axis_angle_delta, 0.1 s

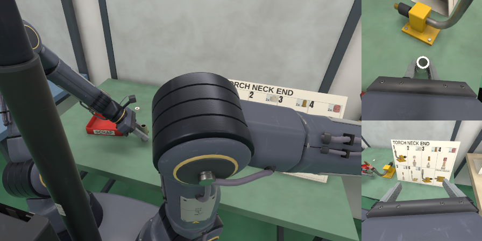R 282 -446 308, 81 21 -54, 25 -97 0, 110. L 452 86 43, 27 -62 -73, -92 -40 0, 28. Base. Camera -227 -261 662, 78 23 -59, 29 -96 1

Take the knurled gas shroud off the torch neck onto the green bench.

right position: 0.0 0.0 0.0; rotation: -0.31 -0.94 -0.13 0.1
left position: 0.0 0.0 -1.3; rotation: 0.60 -0.80 0.04 0.1; gripper: 1.5
base: 0.0 0.0 0.0
